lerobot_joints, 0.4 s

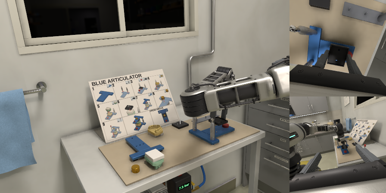R joints 22 26 8 124 -69 89 -37, 342 -116 270, 0 99 -15, 100 1 6, 110. L joints 65 59 -68 124 -108 93 66, 388 227 72, 14 1 -99, 10 -100 1, 54. Torso joints 441. Base. Camera -372 860 474, 90 -34 -28, -38 -92 -8
{"right_j1.pos": 21.7, "right_j2.pos": 25.5, "right_j3.pos": 8.1, "right_j4.pos": 124.3, "right_j5.pos": -68.9, "right_j6.pos": 89.1, "right_j7.pos": -37.0, "right_grip.pos": 100, "left_j1.pos": 64.7, "left_j2.pos": 59.1, "left_j3.pos": -68.2, "left_j4.pos": 123.8, "left_j5.pos": -107.9, "left_j6.pos": 93.4, "left_j7.pos": 66.5, "left_grip.pos": 49, "t1.pos": 440.5, "forward.pos": 0.0, "left.pos": 0.0, "turn_left.pos": 0.0}

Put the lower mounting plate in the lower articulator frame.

{"right_j1.pos": 21.7, "right_j2.pos": 25.6, "right_j3.pos": 8.1, "right_j4.pos": 124.3, "right_j5.pos": -69.0, "right_j6.pos": 89.1, "right_j7.pos": -37.0, "right_grip.pos": 100, "left_j1.pos": 60.8, "left_j2.pos": 64.7, "left_j3.pos": -68.8, "left_j4.pos": 123.7, "left_j5.pos": -109.9, "left_j6.pos": 88.7, "left_j7.pos": 62.9, "left_grip.pos": 40, "t1.pos": 440.6, "forward.pos": -0.2, "left.pos": 0.0, "turn_left.pos": 0.0}
